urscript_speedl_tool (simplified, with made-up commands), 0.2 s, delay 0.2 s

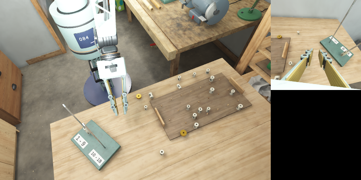R -154 695 385, 7 74 -66, -99 -2 -12, 27. Camera 805, -10 81 58, 99 12 0

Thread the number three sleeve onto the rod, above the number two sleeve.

speedl(in_tool([-0.020, -0.163, -0.020, 0.45, 0.00, -0.50]), a=5)
rq_move(216)
